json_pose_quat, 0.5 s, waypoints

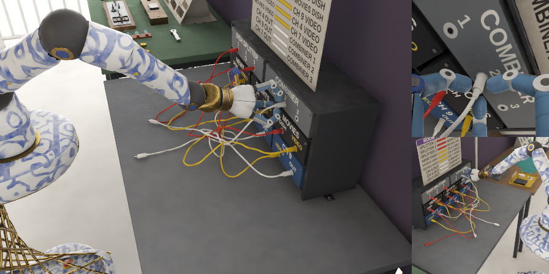R 767 -154 1040, 96 -2 -28, 13 -87 48, 21, tips 0 -20 131, 15 8 131, -16 8 130. Base. Camera 315 -970 1628, 23 76 -60, 96 -30 -1
{"arm": {"position": [0.767, -0.154, 1.040], "rotation": [0.161, 0.775, 0.200, 0.577], "gripper": 0.021, "thumb": [0.000, -0.020, 0.131], "index": [0.015, 0.008, 0.131], "middle": [-0.016, 0.008, 0.130]}, "base": [0.000, 0.000, 0.000]}

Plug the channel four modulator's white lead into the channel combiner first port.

{"arm": {"position": [0.708, -0.128, 1.085], "rotation": [0.154, 0.805, 0.282, 0.498], "gripper": 0.028, "thumb": [0.000, -0.022, 0.132], "index": [0.018, 0.010, 0.132], "middle": [-0.019, 0.011, 0.132]}}
